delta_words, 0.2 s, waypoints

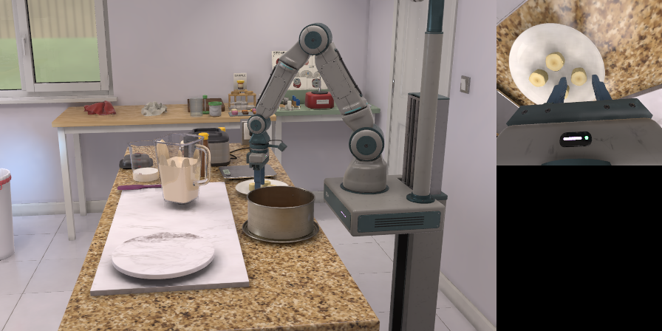R 37 621 1958, 1 100 0, -26 1 -96, 49. Base. Camera 669, 0 27 96, 100 1 0

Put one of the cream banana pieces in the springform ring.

R down 23 away 1 B500500500
